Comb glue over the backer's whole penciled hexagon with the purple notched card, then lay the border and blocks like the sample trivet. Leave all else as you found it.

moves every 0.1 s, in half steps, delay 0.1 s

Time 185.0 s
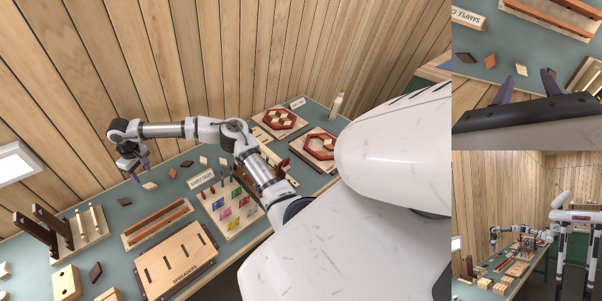C546 R407673380500600500457500410054e497618375

R482582539502512502500
R488564526
R493544515
R496522507500500500500
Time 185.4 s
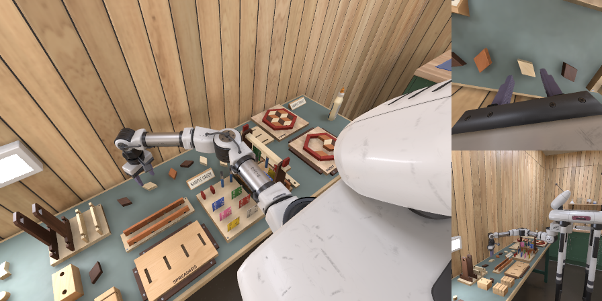C546 R404689387500600500451500413054e494626374

R500508502
hold
hold
hold
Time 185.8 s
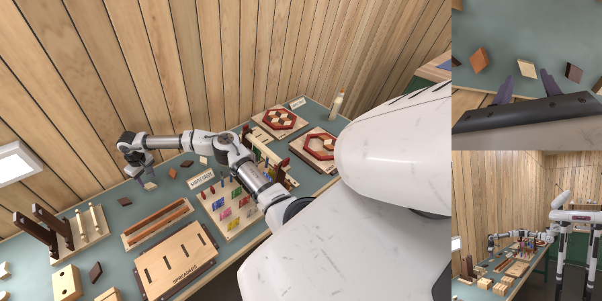C546 R404690388500600500451500413054e493626374

R498508500
R496518497500498500500
R496530497500496500500
R496536497500496500500
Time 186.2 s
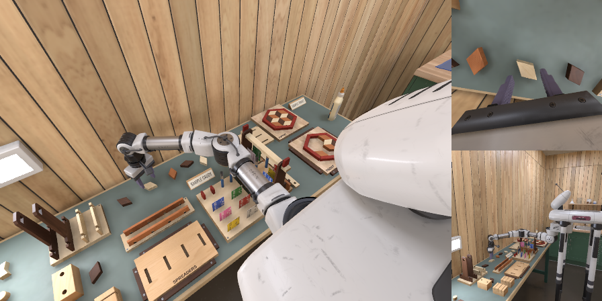C546 R403694387500600500452500412054e493628373

R498536500
R500528500500498500500
R500514500
hold
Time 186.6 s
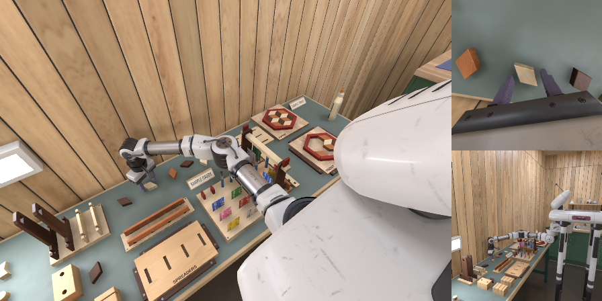C546 R403699387500600500453500412054e492631373

hold
R500500500500500500471
hold
hold
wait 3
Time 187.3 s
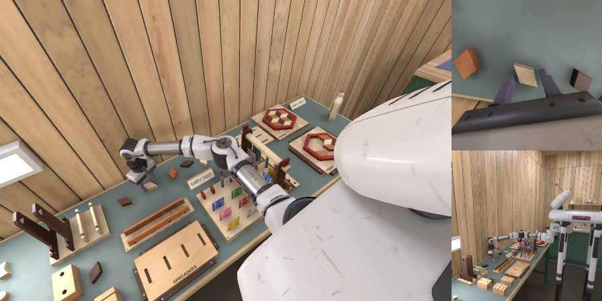C546 R403699387500600500453500412037e492631373

hold
hold
R500492500
R500474500500500500490
R500460500
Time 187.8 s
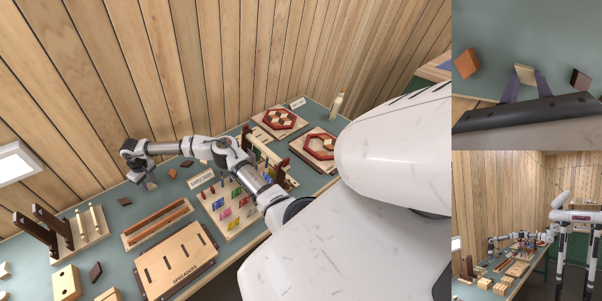C546 R403698387500600500453500412033e492630373

R500454500
R500464500
R500480500
hold
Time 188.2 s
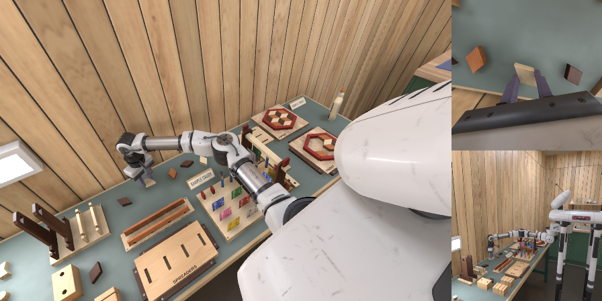C546 R403690387500600500453500412033e493626373

hold
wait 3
R502484500500502500500
R506466501500504500500
R518436504500510500500
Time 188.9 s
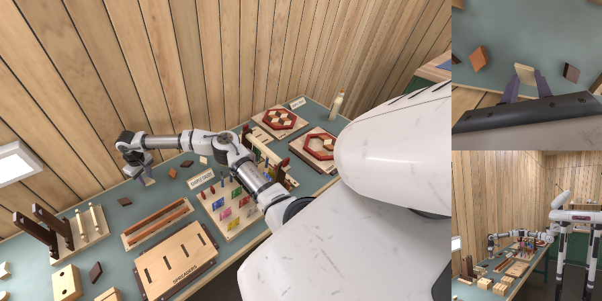C546 R404687387500600500452500412033e493624374

R536418505500514500500
R561402513500520500500
R583398515500524500500
R602402521498530500500
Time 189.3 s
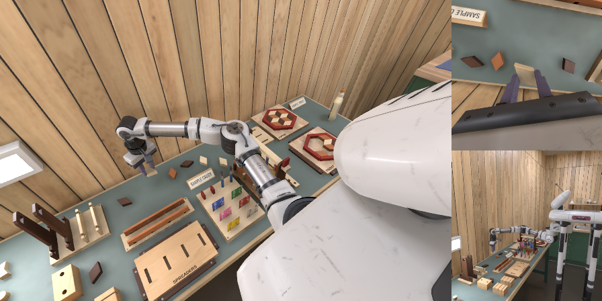C546 R417667390499600501439500420033e505615378

R612410521498532500500
R620420523498534500500
R624428524500536498500
R628434525498540498500
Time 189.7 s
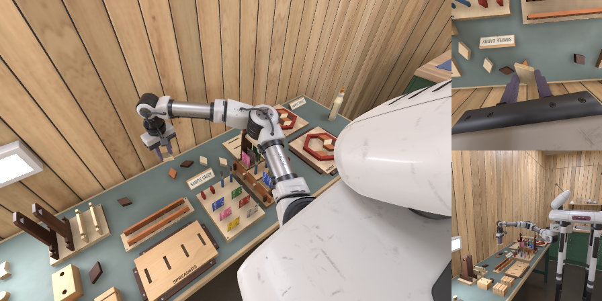C546 R437653394499600501424500435033e527605382

R630438525498542500500
R632444525498542500500
R636450526500542500500
R637454527498544500500
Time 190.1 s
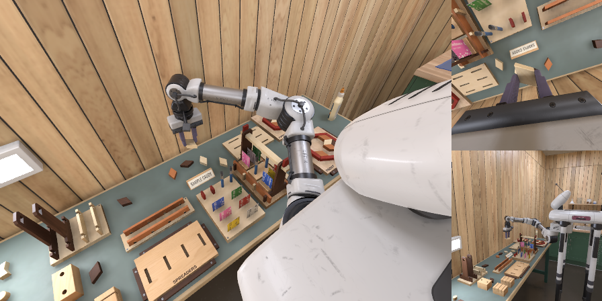C546 R467640400499600501407500462033e551599380

R637458527498546500500
R637462529498548500500
R639466529500548498500
R641470527500548498500
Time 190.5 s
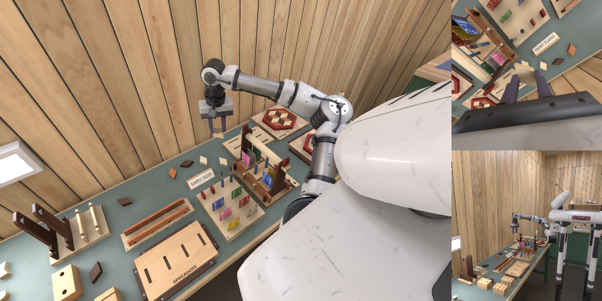C546 R491634405499600500400499490033e573595372

R642474525500548500500
R641480527498548500500
R641484527498550500500e576492440
R641490527498550500500e570492437
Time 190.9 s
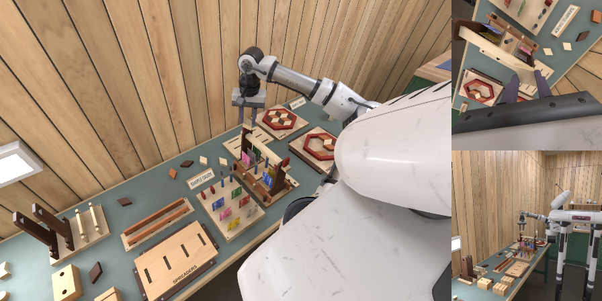C546 R519629410500600500403500524033e591594360

R641494527500548500500
R641498527500548498500
R641504527500548498500
R641510527500546498500
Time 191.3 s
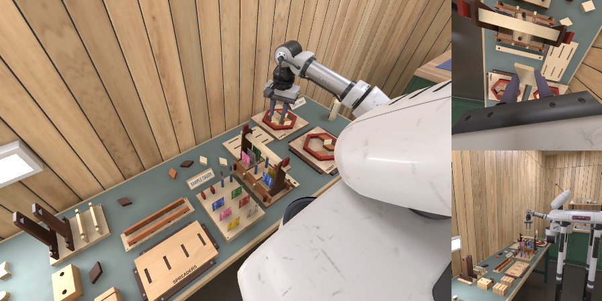C546 R547629416500600500416500555033e602594349

R642518525500546500500
R640526525500544500500
R637534527500544498500
R634544526500542498500
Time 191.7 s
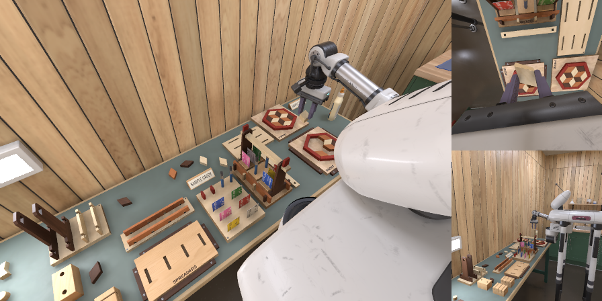C546 R575633421499600500437500578033e610598341

R630556525500540498500
R624568524500538500500
R616580522500538500500
R604596522500536498500
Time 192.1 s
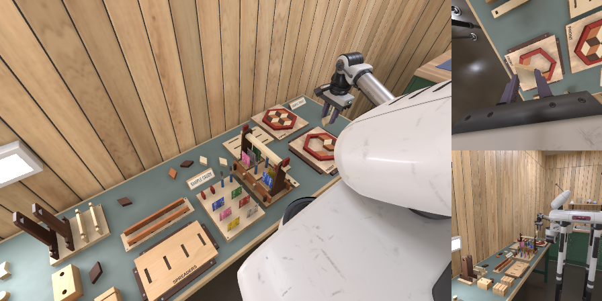C546 R602648427499600500464500593033e613605339

R590610519500532498500
R570624515500530498500
R553630511502528498500
R531622508502522498500
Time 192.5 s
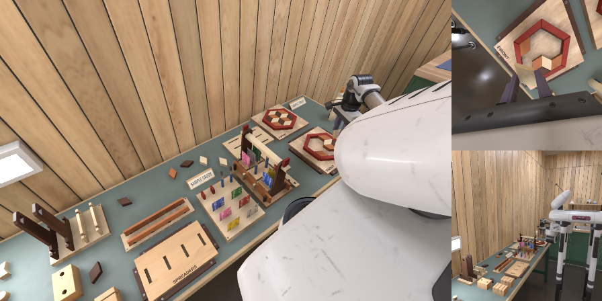C546 R615670429500600500481500598033e616617339

R517606506500516500500
R505580503500510500500
R502554500
R500526500
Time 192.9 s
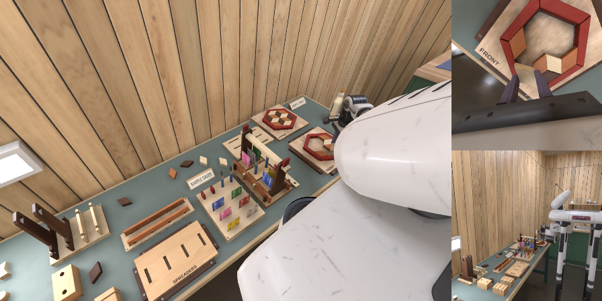C546 R617687430500600500490500599033e616625339

hold
R500500500500500500500
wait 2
R500500498
R501504496500502500500
R503508495
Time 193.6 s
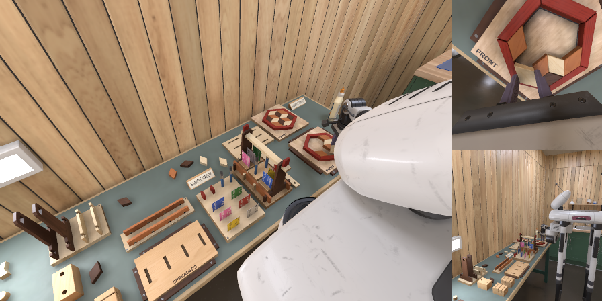C546 R617688430500600500490500599033e616626339

R503512496
R500512498
R500512500
R502512500
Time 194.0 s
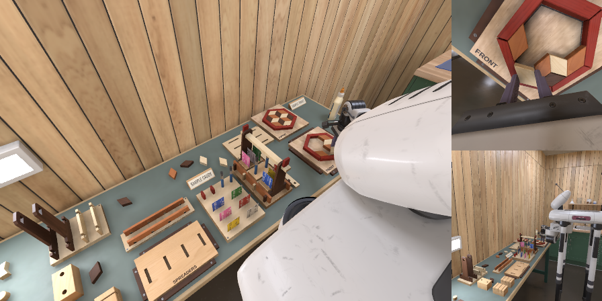C546 R618690429500600500490500600033e617627339

R504512501
R502512500
R500510500
R498506500500500500510
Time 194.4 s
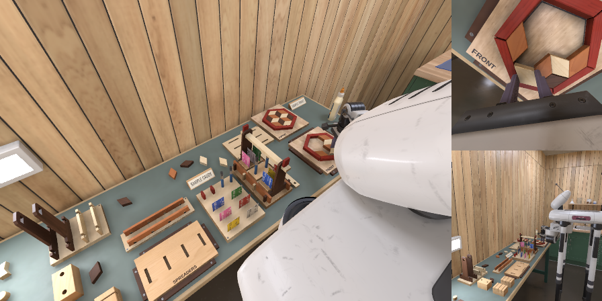C546 R618693429500600500490500600033e616628339

R498502500500500500506
hold
hold
hold
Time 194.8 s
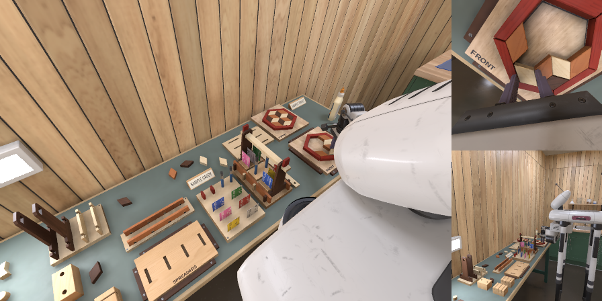C546 R618693429500600500490500600039e617628339

R498498500
R494496499500500500461
hold
hold
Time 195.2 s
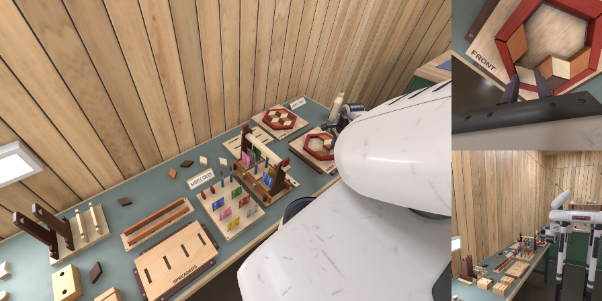C546 R617693429500600500490500600010e617628339

R500500500
hold
R500504500
R500508500
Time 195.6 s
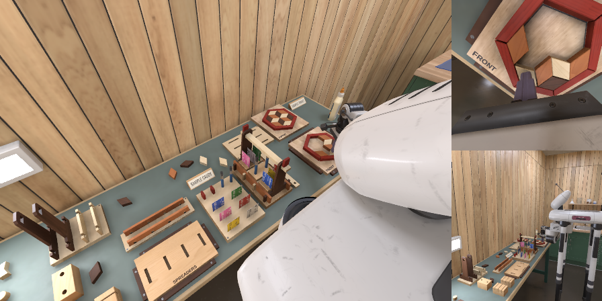C546 R617693429500600500490500600000e617628339

R502510500
R504506501
R510504500
R514504501
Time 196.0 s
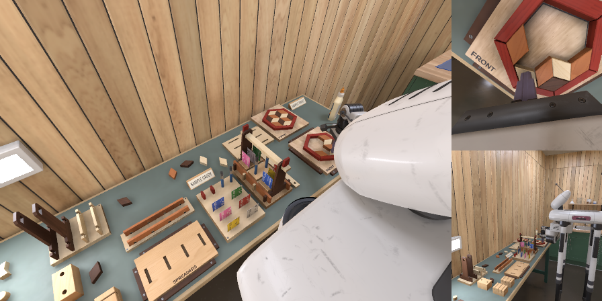C546 R618693429500600500490500600000e616628339

R514504501
R510504500
hold
hold
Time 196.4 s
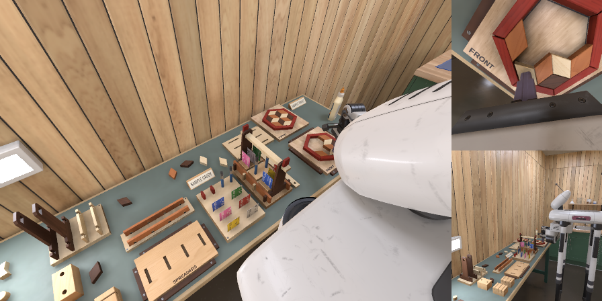C546 R619693429499600500490500600000e616628339

R503490505
R501474513500502498540
R489454534500502498540
R474440556500504498540
R450424571501506496540
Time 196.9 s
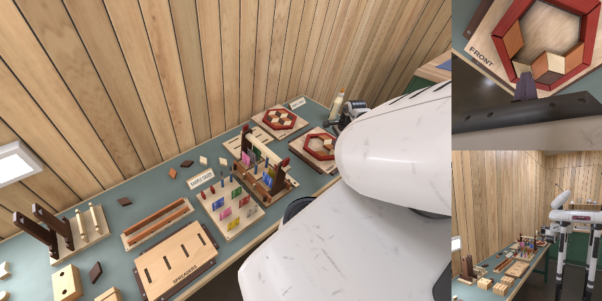C546 R618688434500600500491500600013e613625345

R428414573499508494533
R409408563499508494500
R400408551501508494500
R392412539501510494500
